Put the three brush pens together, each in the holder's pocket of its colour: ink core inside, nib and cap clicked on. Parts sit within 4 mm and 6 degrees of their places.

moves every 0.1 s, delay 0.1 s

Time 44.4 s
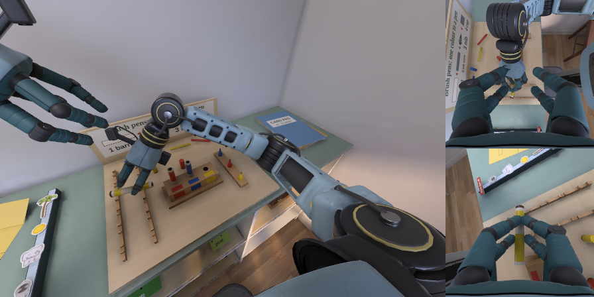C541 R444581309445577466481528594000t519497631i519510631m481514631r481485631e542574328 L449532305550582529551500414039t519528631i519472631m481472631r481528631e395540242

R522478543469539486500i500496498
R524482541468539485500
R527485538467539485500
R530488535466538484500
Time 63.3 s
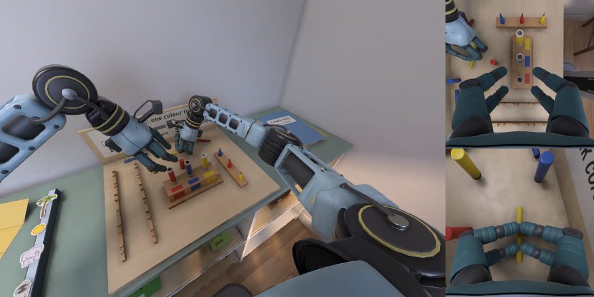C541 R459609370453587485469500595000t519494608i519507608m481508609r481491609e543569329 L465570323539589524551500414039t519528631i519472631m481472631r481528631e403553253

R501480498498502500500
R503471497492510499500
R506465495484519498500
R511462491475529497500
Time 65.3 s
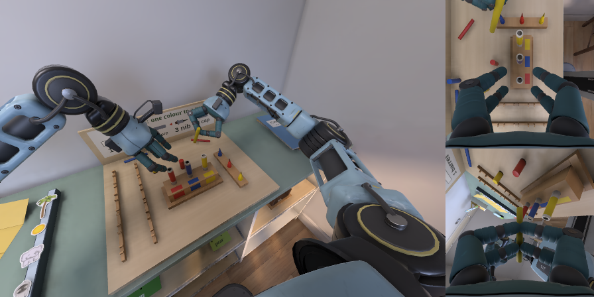C541 R485570345440558445580540455000t519494608i519507608m481508609r481491609e571564328 L465570323539589524551500414039t519528631i519472631m481472631r481528631e403553253

R515495479471517482500
R511500485478512486500
R507503489484508490500
R504504493490505494500
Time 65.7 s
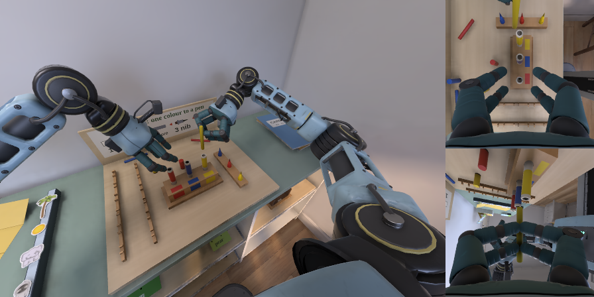C541 R490568339440552439574508433000t519494608i519507608m481508609r481491609e578564326 L465570323539589524551500414039t519528631i519472631m481472631r481528631e403553253

R502504496
hold
R500502498
hold
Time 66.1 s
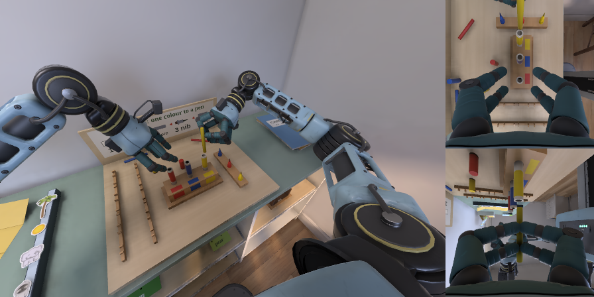C541 R490570338440550438572500431000t519494608i519507608m481508609r481491609e580564325 L465570323539589524551500414039t519528631i519472631m481472631r481528631e403553253

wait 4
R499499498
hold
hold
hold
R498503498499500501500
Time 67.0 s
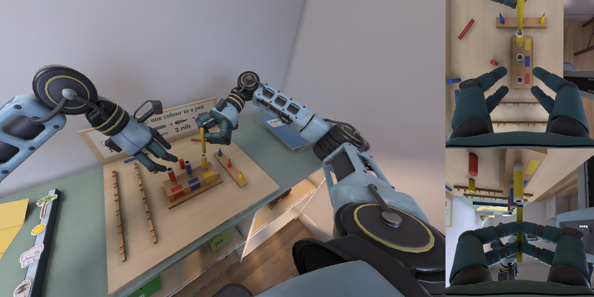C541 R490570338440550438572501431000t519494608i519507608m481508609r481491609e580564325 L465570323539589524551500414039t519528631i519472631m481472631r481528631e403553253

R496507498498500502500
R496508498
R498507498
R499506498
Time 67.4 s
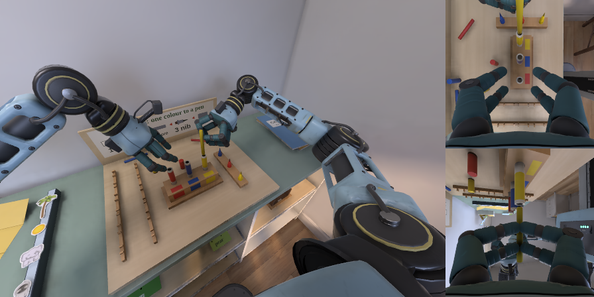C541 R489571338439548437572501431000t519494608i519507608m481508609r481491609e580565325 L465570323539589524551500414039t519528631i519472631m481472631r481528631e403553253

R500508498
R500515499
R500524499
R500529499
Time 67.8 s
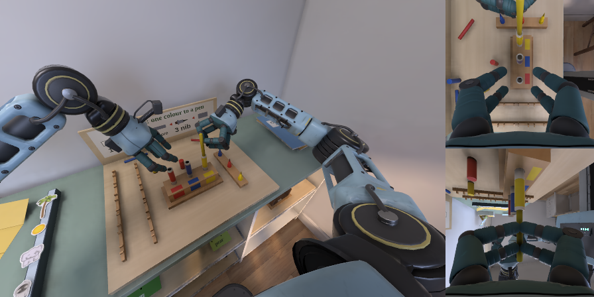C541 R489574338439548437572501431000t519494608i519507608m481508609r481491609e580566324 L465570323539589524551500414039t519528631i519472631m481472631r481528631e403553253

R500529499
R500520498
R500511498
hold
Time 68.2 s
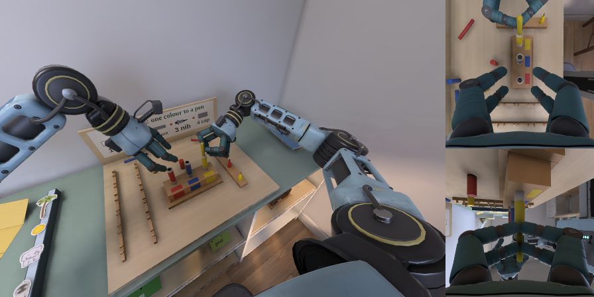C541 R489583338439548437572500431000t519494608i519507608m481508609r481491609e581569323 L465570323539589524551500414039t519528631i519472631m481472631r481528631e403553253

hold
hold
hold
Rt500499501i500501500m500500499r500501499 L493496499500501500500
R500499499t500492501i500507501m500506500r500494500 L483493499501502499500
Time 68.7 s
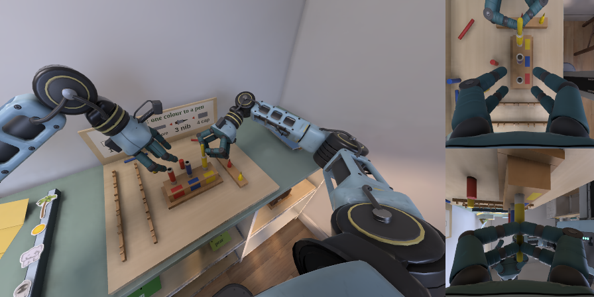C541 R489584337439548437572501431000t519494608i519507608m481508609r481491609e581569323 L465570323539589524551500414039t519528631i519472631m481472631r481528631e403553253

R502493501t500485501i500514501m500513500r500487500 L466490498502504496500
R504486505501500501500t500484501i500516501m500515501r500485501 L449491497503507493500
R505479512508498505500t500489500i500512500 L435495497504510491500
R504477520516495511500r500494500 L429501497505512489500
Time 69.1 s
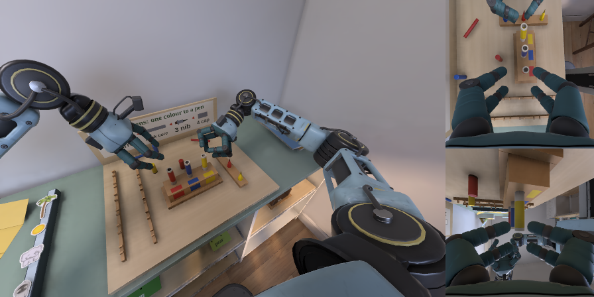C541 R490582338439548437572501431025t519479610i519520610m481520609r481480609e581568323 L455567323544587523547500412039t519528631i519472631m481472631r481528631e400553250

R501483528527490517500 L433505497505511490500
R497491534534487522500 L443508497504508492500
R494499537540484523500 L457508498503505495500
R492505538543483524500 L471506498
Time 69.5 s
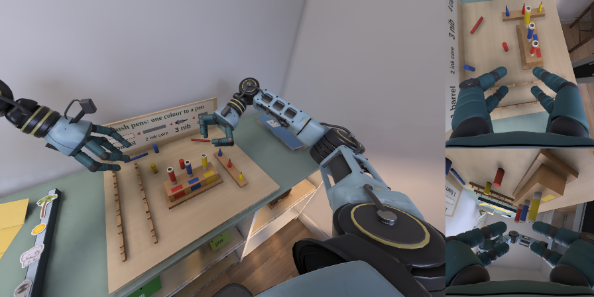C541 R491577348436553445576532443033t519475609i519524609m481524610r481476609e579567325 L435568322556580522537500407039t519528631i519472631m481472631r481528631e395558243

R491508538545482522500 L483504498
R491510538545481521500 L491502498
R490510537546480519500
R490511536547479517500 L499500499500500500500
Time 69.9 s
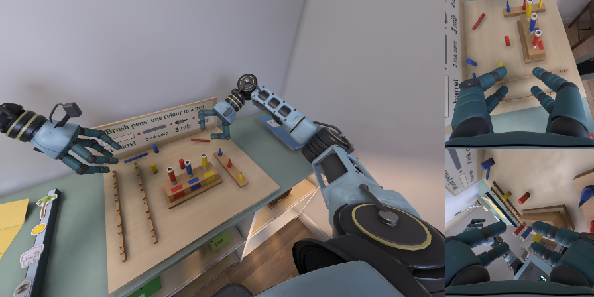C541 R488580360432560458571569482033t519475609i519525609m481524610r481476609e574568327 L429570322557579522535500406039t519528631i519472631m481472631r481528631e393559241

R490512534548479515500
R490512533548478514500
R491513532548477511500
R491515531548477509500
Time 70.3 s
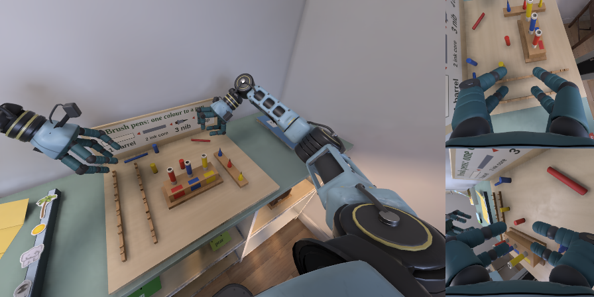C541 R485584372429565473556575535033t519475609i519525609m481524610r481476609e570568328 L429570322557579522535500406039t519528631i519472631m481472631r481528631e393559241

R490517529548476507500
R490519528548476505500
R490521526547476503500
R491522523545477501500
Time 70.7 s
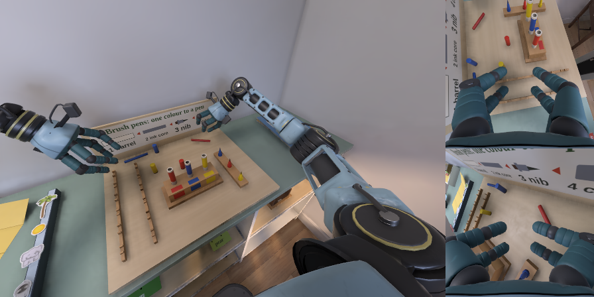C541 R482589382429569489535549580033t519475609i519525609m481524610r481476609e567569328 L429570322557579522535500406039t519528631i519472631m481472631r481528631e393559241

R492522519539480500500
R493522515533483499500
R494519509524488499500
R495515505516492499500
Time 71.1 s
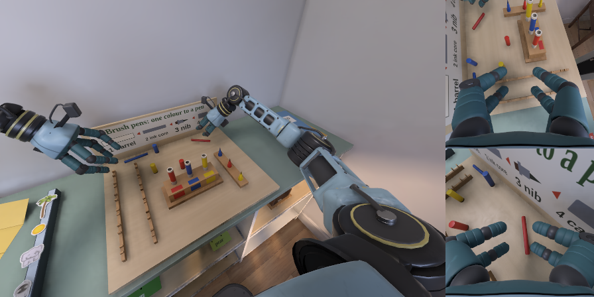C541 R479596388429571503515511598033t519475609i519525609m481524610r481476609e565572328 L429570322557579522535500406039t519528631i519472631m481472631r481528631e393559241

R497510501509496499500
R498506500
hold
hold
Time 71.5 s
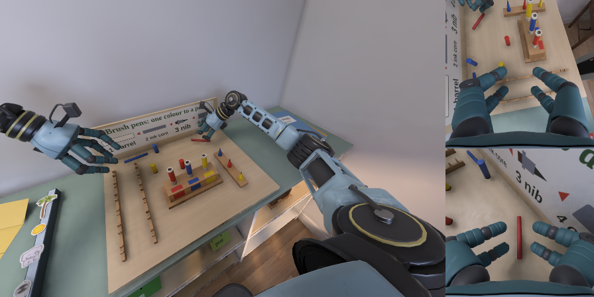C541 R478600390430571507510500599033t519475609i519525609m481524610r481476609e565573327 L429570322557579522535500406039t519528631i519472631m481472631r481528631e393559241

hold
hold
R499505498500499500500t500505500i500495500m500494500r500505500
R498511498
R498517498t500505500i500495500r500505500
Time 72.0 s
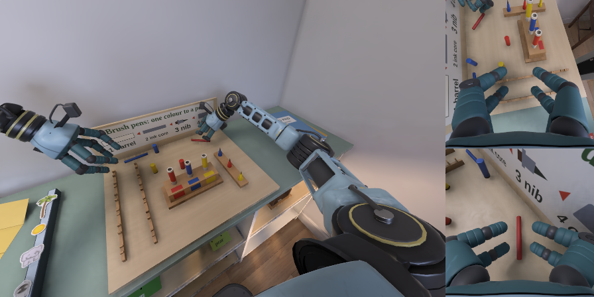C541 R478601390430571507510500600029t519478609i519523609m481522610r481478609e565573327 L429570322557579522535500406039t519528631i519472631m481472631r481528631e393559241

R499519499500499501500t500505500i500495500m500494499r500505500
R500516499t500505500i500495500m500494499r500505500
R500511498t500505500i500495500r500505500
R500505498501500500500t500505500i500495500m500495500r500505500
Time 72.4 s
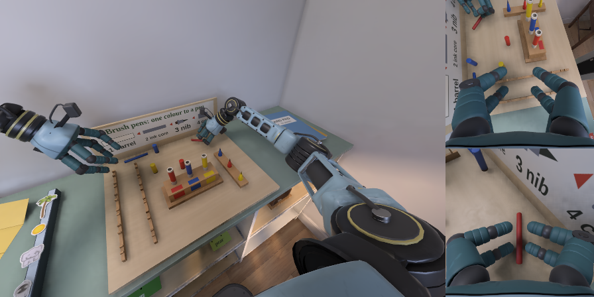C541 R478606390429571506509500600017t519484609i519517609m481515609r481484609e564575327 L429570322557579522535500406039t519528631i519472631m481472631r481528631e393559241

Rt500505500i500495500m500495500r500505500
Rt500505500i500495500m500495500r500505500
Rt500505500i500495500m500495500r500505500
Rt500505500i500495500m500495500r500505500
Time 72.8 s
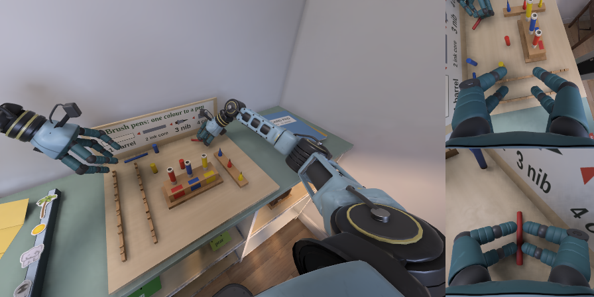C541 R477607389429571506509500600006t519489609i519512609m481510609r481489609e565576327 L429570322557579522535500406039t519528631i519472631m481472631r481528631e393559241

Rt500505500i500495500m500495500r500505500
Ri500495500m500500499r500500499
R500500499t500500498i500498498m500497497r500503497
Rt500500498m500497497r500503497
hold
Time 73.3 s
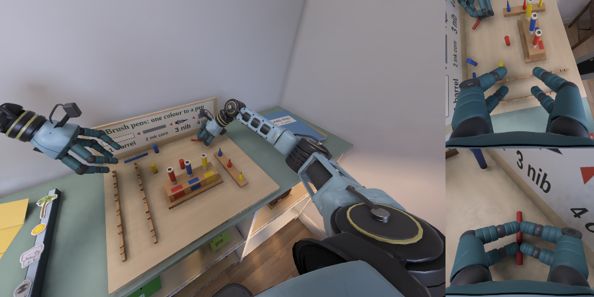C541 R477607390430571506509500600000t519493609i519507609m481508609r481491609e565576327 L429570322557579522535500406039t519528631i519472631m481472631r481528631e393559241

hold
R500497499
R500495499
R500488499
R500480497501499500500
R498470488509496497500
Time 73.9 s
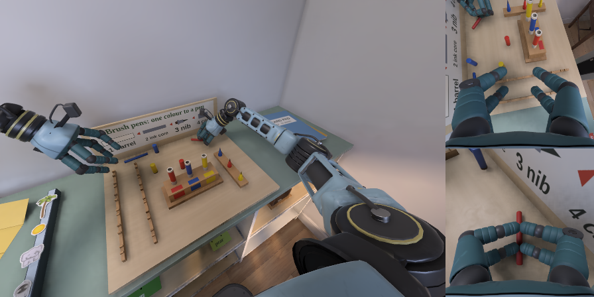C541 R477606390430571506509500600000t519494608i519507608m481508609r481491609e565576327 L429570322557579522535500406039t519528631i519472631m481472631r481528631e393559241

R495464477518492493500
R492461463527487488500
R490462452533484484500
R488464446535481481500
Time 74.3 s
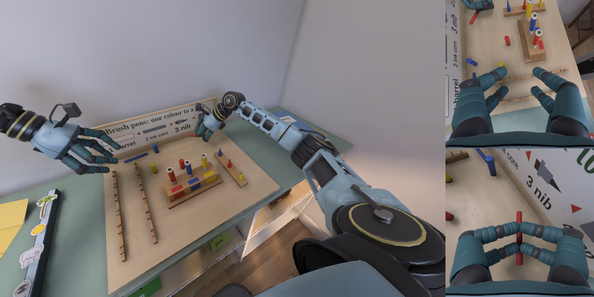C542 R476597384433573513502485599000t519494608i519507608m481508609r481491609e569572327 L429570322557579522535500406039t519528631i519472631m481472631r481528631e393559241

R488467442535479479500
R488469442534478477500
R488471441534478475500
R489473442533478472500
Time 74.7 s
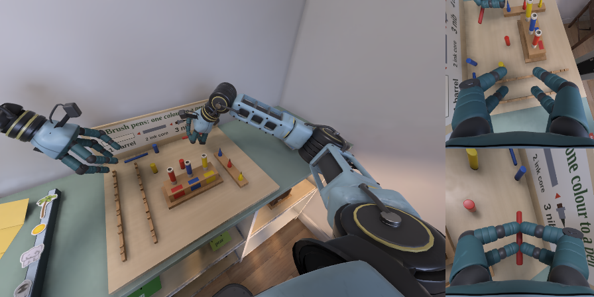C541 R473586368445579529475452584000t519494608i519507608m481508609r481491609e571567328 L429570322557579522535500406039t519528631i519472631m481472631r481528631e393559241

R489474441531478470500
R490475442529477468500
R490475442527477466500
R491476443526477464500e448455504
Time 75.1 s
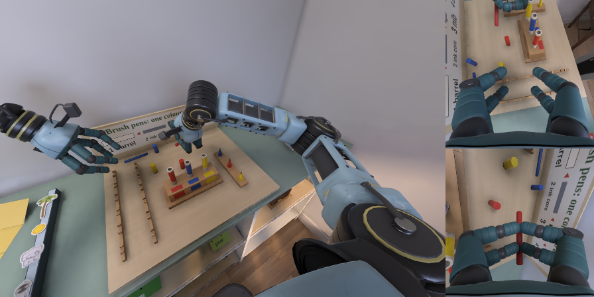C541 R470578351461580545441440555000t519494608i519507608m481508609r481491609e563560331 L429570322557579522535500406039t519528631i519472631m481472631r481528631e393559241

R491477443524478462500e446440498
R493480446522478461500e447428489
R494483449519480461500e449426480
R496488457516483465500e455433474
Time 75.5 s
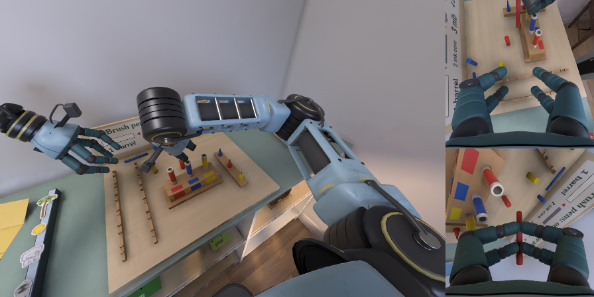C541 R467571333479577560412459522000t519494608i519507608m481508609r481491609e547544331 L429570322557579521535500406039t519528631i519472631m481472631r481528631e393559241

R498492465512486469500e463444472
R500498476508490477500e473460476
R501502484505493483500e481474482
R501504491503496490500e489484488
